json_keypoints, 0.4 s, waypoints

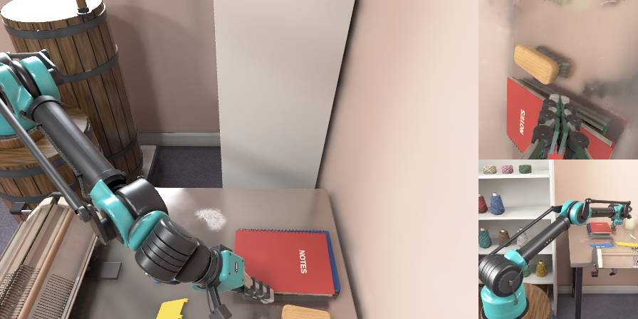R 825 770 49, -9 64 -76, -8 -77 -64, 0. Camera 1156 723 715, -74 -1 -67, -1 100 0
{"arm": {"points": [836.2, 692.4, 140.3, 825.8, 777.2, 55.4, 824.2, 761.9, 42.7]}}

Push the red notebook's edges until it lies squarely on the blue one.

{"arm": {"points": [836.1, 684.8, 140.0, 825.4, 769.7, 55.3, 823.7, 754.0, 42.2]}}
